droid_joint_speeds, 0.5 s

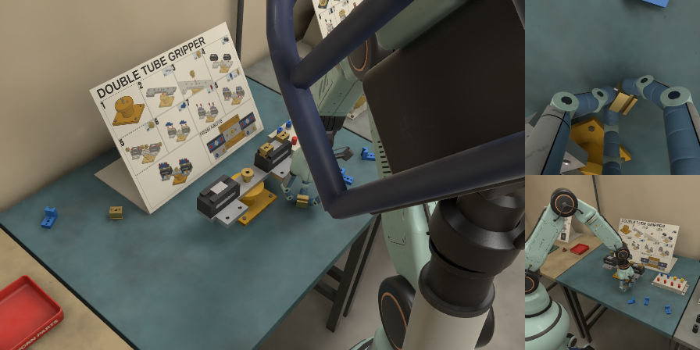R joints 39 30 113 12 28 -165, 347 -293 26, 4 -3 -100, -45 89 -4, 15, tips 0 -5 145, 19 10 146, -19 9 146. Torso joints 273. Base. Camera -33 484 889, 39 -61 -69, -79 -60 8

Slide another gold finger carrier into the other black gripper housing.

[0.01, -0.07, 0.00, -0.02, 0.07, 0.02, 1.00, 0.000, 0.000, 0.000, 0.000, 0.000, 0.000, 0.000, 0.000, 0.000, 0.000, 0.000, 0.000, 0.000]
